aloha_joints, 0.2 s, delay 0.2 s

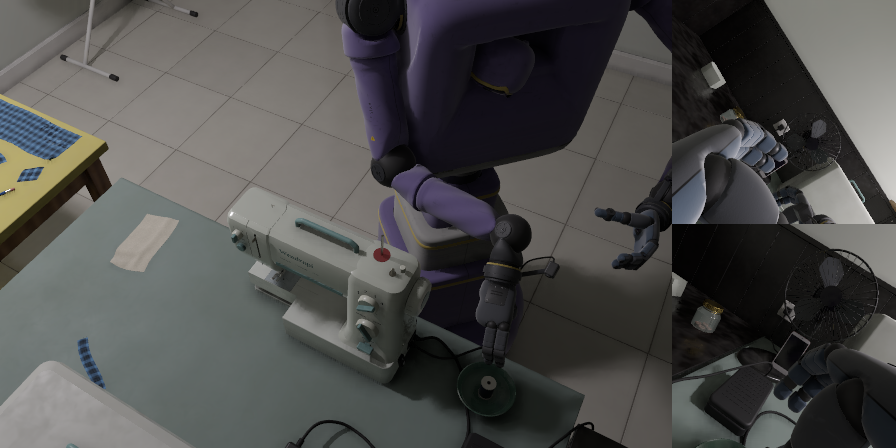R joints 26 0 -28 83 140 73 -105, 589 -172 900, 39 -9 -92, 69 -63 36, 45, tips 17 10 105, 26 70 107, 7 70 107. L joints 45 41 -75 90 27 25 125, 490 65 1014, -12 -98 17, -99 14 9, 83, tips 17 11 104, 26 -92 107, 7 -92 107. Torso joints 413. Camera 1028 -543 1897, -62 13 -78, 25 97 -4
[0.784, 0.710, -1.301, 1.562, 0.476, 0.430, 2.187, 1.00, 0.017, 0.011, 0.104, 0.026, -0.092, 0.107, 0.007, -0.092, 0.107, 0.453, 0.001, -0.493, 1.453, 2.436, 1.274, -1.839, 0.54, 0.017, 0.010, 0.105, 0.026, 0.070, 0.107, 0.007, 0.070, 0.107, 0.413]

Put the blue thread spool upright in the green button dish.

[0.784, 0.710, -1.301, 1.562, 0.476, 0.430, 2.187, 1.00, 0.017, 0.011, 0.104, 0.026, -0.092, 0.107, 0.007, -0.092, 0.107, 0.455, 0.000, -0.497, 1.524, 2.448, 1.334, -1.885, 0.54, 0.017, 0.010, 0.106, 0.026, 0.070, 0.107, 0.007, 0.071, 0.106, 0.413]
